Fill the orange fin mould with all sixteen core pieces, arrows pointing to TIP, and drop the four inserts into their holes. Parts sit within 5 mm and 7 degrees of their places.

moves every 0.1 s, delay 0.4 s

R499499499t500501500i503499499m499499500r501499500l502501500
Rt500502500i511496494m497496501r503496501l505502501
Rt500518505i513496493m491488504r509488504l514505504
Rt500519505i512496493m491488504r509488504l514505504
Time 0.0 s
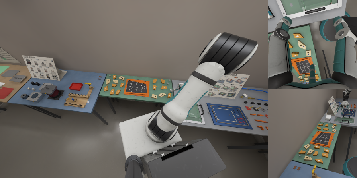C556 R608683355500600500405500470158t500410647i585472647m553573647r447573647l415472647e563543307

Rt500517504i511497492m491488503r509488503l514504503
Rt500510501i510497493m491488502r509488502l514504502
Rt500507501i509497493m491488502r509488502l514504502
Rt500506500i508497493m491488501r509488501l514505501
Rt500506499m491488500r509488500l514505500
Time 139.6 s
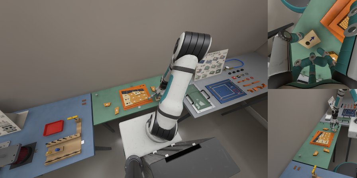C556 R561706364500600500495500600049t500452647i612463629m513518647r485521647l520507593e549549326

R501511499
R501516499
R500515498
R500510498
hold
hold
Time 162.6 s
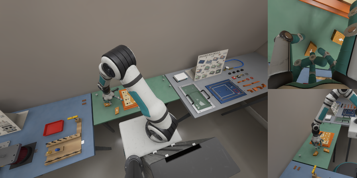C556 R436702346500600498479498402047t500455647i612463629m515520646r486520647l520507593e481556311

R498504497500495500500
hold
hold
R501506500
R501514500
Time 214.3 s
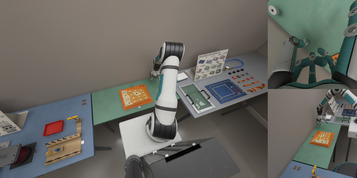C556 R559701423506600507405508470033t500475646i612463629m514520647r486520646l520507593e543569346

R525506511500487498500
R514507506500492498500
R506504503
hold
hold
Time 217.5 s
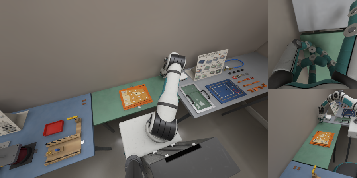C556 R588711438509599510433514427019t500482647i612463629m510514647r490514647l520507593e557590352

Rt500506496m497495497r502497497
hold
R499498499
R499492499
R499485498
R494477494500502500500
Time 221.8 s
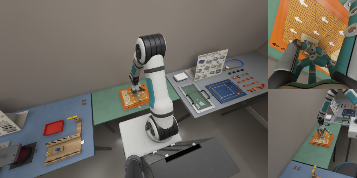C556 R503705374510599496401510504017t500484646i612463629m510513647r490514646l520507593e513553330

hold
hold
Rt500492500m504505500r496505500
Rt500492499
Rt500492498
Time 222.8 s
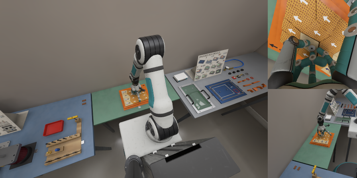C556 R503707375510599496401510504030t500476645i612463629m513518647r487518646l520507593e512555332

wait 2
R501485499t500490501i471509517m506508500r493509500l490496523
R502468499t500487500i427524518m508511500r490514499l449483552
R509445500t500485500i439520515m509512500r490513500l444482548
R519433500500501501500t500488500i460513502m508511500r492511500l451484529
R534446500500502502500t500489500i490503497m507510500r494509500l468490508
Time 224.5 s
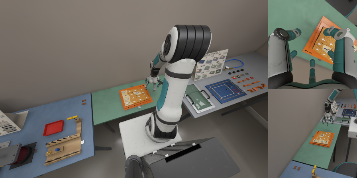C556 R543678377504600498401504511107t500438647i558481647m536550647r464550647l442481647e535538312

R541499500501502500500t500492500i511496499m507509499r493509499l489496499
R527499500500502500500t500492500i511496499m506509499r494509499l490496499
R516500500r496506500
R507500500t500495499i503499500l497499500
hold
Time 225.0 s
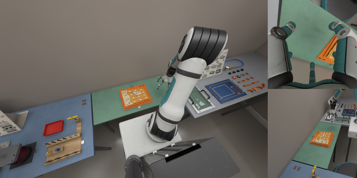C556 R574678378500600500402500517143t500420647i575476647m547564647r453564647l425476647e548541314

hold
Rt500499500
hold
R500499499
R499499499
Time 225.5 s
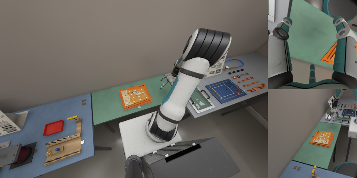C556 R582678379500600500402500519158t500411646i586472646m553573646r447573646l414472646e552542315

hold
R499499499
hold
hold
hold
hold
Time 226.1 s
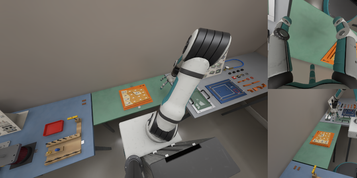C556 R582678379500600500402500519158t500410646i586472646m553573646r447573646l414472646e551542315

hold
hold
hold
hold
hold
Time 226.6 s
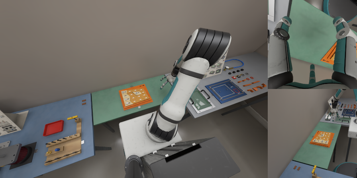C556 R582678379500600500402500519158t500410646i586472646m553573646r447573646l414472646e551542315

hold
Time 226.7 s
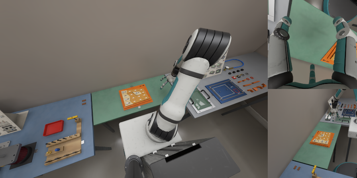C556 R582678379500600500402500519158t500410646i586472646m553573646r447573646l414472646e551542315

hold
hold
hold
hold
hold
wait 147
done
